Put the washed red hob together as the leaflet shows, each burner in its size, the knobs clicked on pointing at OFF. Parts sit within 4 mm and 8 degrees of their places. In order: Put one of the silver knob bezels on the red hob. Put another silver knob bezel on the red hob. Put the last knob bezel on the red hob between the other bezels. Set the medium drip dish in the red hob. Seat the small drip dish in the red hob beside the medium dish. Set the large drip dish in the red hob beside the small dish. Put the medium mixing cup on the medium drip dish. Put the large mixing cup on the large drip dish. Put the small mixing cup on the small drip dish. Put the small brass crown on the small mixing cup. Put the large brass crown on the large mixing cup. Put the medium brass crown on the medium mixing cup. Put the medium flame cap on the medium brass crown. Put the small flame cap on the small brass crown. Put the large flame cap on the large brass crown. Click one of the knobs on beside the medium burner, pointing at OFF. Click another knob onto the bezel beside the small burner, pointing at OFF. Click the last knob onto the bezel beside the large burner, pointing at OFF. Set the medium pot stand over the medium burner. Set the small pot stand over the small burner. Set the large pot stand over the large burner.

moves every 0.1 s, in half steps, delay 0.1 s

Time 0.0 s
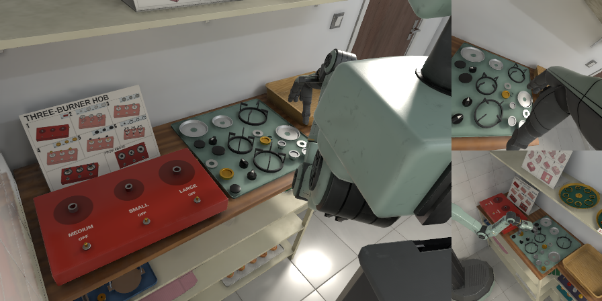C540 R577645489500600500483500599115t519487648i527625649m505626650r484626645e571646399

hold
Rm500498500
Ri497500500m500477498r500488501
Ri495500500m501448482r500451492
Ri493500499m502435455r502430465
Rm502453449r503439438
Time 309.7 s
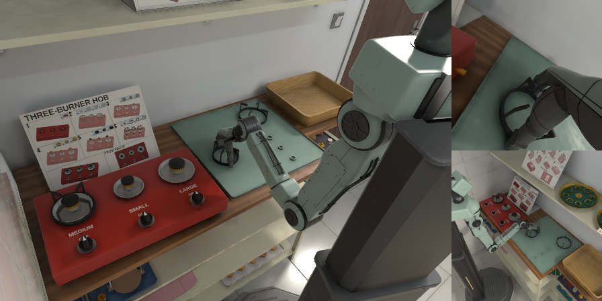C540 R517718505500600501463499593109t520489648i527617650m505617650r484611645e576688409

Rr500505499
Rr500505499
Ri499494501r500505499
Rr500505499
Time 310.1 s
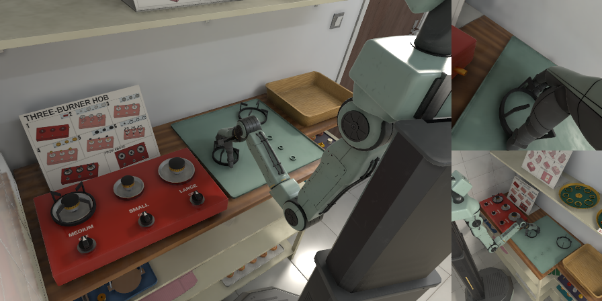C540 R517718505500600501462499593109t520489648i528617649m505618650r484616644e576688409

Rm500496500r500505499
hold
hold
R500498500
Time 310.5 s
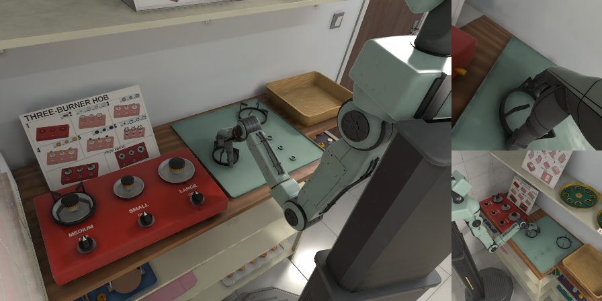C540 R517718505500600501462499593109t520489648i527617649m505618649r484623643e576688409

R500496500
R500492500
R500488500
R500484500
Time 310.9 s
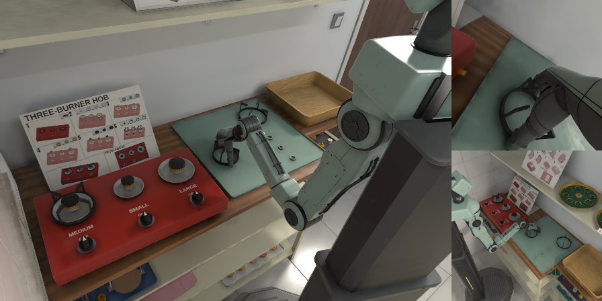C540 R517717505500600501463499593108t520490648i527617649m505618649r484623643e576688409

R500484500r499504499
R500488500t500508502
R500490500t500504501
R500490502r500502500
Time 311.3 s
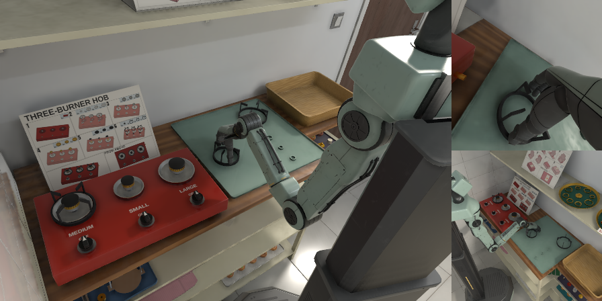C540 R517714505500600502463498593094t520499651i527612650m505614650r483627642e576688409

R500492500
R500496500
Rr500501500
hold
Rr500501500
Rt498490498m500505500
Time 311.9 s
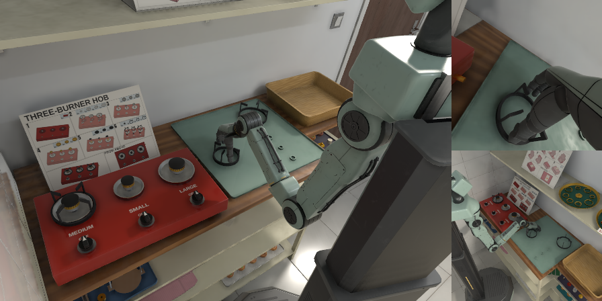C540 R517713505500600502463498593093t520500651i527612650m505614650r483629642e575688410

Ri500498501r500503499
Rm500505500r500503499
Rt500498500i500499501m500505500r500503499
Rt500497500i500502500m500505500r500502500
